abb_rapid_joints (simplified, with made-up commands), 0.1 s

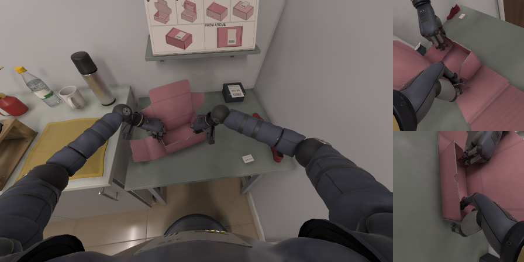R joints 50 27 -70 89 46 -58 -18, 557 -65 58, 23 -26 -94, 35 92 -17, 41, tips 15 24 124, 23 73 125, 7 86 125, -10 41 66, -21 39 59. L joints 42 34 -50 73 85 -66 -68, 548 168 38, 4 0 -100, -9 100 -1, 0, tips 13 -37 123, 23 -48 125, 5 -50 123, -10 -43 54, -22 -42 51. Torso joints 769. Base. Head -3 54. Camera 115 -6 672, 59 -3 -81, -5 -100 0
T_ROB_R: MoveAbsJ [49.8,27.3,-69.8,88.7,46.4,-58.1,-18.2], v10, fine, tool0;
T_ROB_R: g_MoveTo 40.9;
T_ROB_R: Set_thumb [15.3,23.6,124.0];
T_ROB_R: Set_index [23.4,72.9,125.3];
T_ROB_R: Set_middle [6.7,86.1,125.1];
T_ROB_R: Set_ring [-9.6,40.5,66.4];
T_ROB_R: Set_little [-21.4,39.0,59.3];
T_ROB_L: MoveAbsJ [41.9,34.1,-50.4,72.6,85.1,-65.9,-67.8], v10, fine, tool0;
T_ROB_L: g_MoveTo 0.0;
T_ROB_L: Set_thumb [12.8,-37.4,123.4];
T_ROB_L: Set_index [23.1,-48.1,125.0];
T_ROB_L: Set_middle [5.2,-49.6,123.0];
T_ROB_L: Set_ring [-10.3,-43.2,53.9];
T_ROB_L: Set_little [-22.2,-42.0,50.9];
Set_torso [769.5];
Set_base [0.0,0.0,0.0];
Set_head [-3.0,54.0];

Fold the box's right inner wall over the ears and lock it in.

T_ROB_R: MoveAbsJ [50.2,26.5,-69.8,87.0,47.0,-58.0,-18.8], v80, fine, tool0;
T_ROB_R: g_MoveTo 38.3;
T_ROB_R: Set_thumb [15.4,26.4,124.0];
T_ROB_R: Set_middle [5.7,86.1,125.1];
T_ROB_R: Set_ring [-9.7,40.5,66.5];
T_ROB_R: Set_little [-21.3,38.9,59.3];
T_ROB_L: MoveAbsJ [41.3,32.3,-50.7,67.4,85.9,-66.0,-71.0], v300, fine, tool0;
T_ROB_L: Set_thumb [18.9,-69.9,107.3];
T_ROB_L: Set_index [18.5,-32.3,117.1];
T_ROB_L: Set_middle [4.7,-37.8,116.6];
T_ROB_L: Set_ring [-10.5,-42.5,55.9];
T_ROB_L: Set_little [-21.5,-41.6,51.0];
Set_torso [768.0];
Set_head [-3.1,54.1];
